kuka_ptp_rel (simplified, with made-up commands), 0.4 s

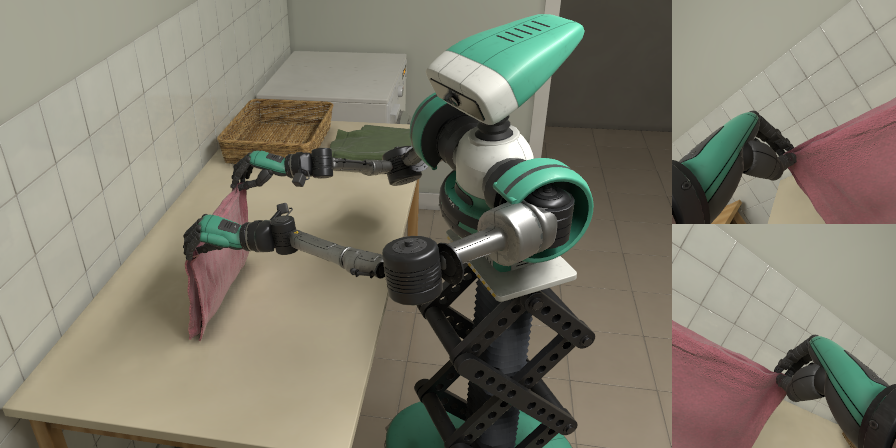R joints 7 48 -4 131 -14 -69 64, 533 -359 251, 65 -26 -72, 61 -39 69, 0, tips 15 45 122, 23 58 127, 2 58 127, -13 47 122, -28 49 110. L joints 95 19 -100 84 0 -36 101, 669 -101 253, 60 -37 -71, -66 28 -70, 0, tips 20 -38 124, 22 -54 127, 5 -51 127, -13 -47 122, -28 -49 109. Torso joints 269. Base. Camera 676 1178 1046, -21 -83 -52, -96 27 -4

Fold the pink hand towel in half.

R: PTP_REL {A1 -8.06, A2 -0.68, A3 0.23, A4 5.59, A5 -8.46, A6 -0.25, A7 4.32}
L: PTP_REL {A1 -2.99, A2 5.42, A3 0.36, A4 9.25, A5 -8.28, A6 -5.01, A7 3.71}
